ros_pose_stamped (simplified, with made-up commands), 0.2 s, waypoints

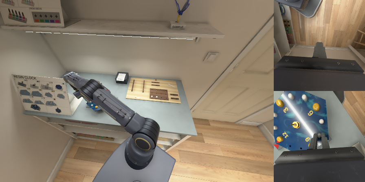R 593 -185 64, -39 1 -92, 5 100 -1, 13. L 171 380 252, 1 0 -100, -48 88 0, 0. Base. Head -54 49. Camera 18 -63 686, 39 -53 -75, -81 -59 0
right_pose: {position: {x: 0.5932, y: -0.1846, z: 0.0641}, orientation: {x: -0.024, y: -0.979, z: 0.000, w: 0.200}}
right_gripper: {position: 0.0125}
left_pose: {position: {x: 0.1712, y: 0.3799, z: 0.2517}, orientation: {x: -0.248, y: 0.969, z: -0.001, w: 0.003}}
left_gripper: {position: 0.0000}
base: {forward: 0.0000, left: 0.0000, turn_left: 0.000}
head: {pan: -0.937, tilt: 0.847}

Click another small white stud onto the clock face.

right_pose: {position: {x: 0.5938, y: -0.1838, z: 0.0603}, orientation: {x: -0.024, y: -0.977, z: -0.002, w: 0.213}}
right_gripper: {position: 0.0000}
left_pose: {position: {x: 0.1714, y: 0.3799, z: 0.2514}, orientation: {x: -0.248, y: 0.969, z: -0.001, w: 0.003}}
head: {pan: -0.935, tilt: 0.847}
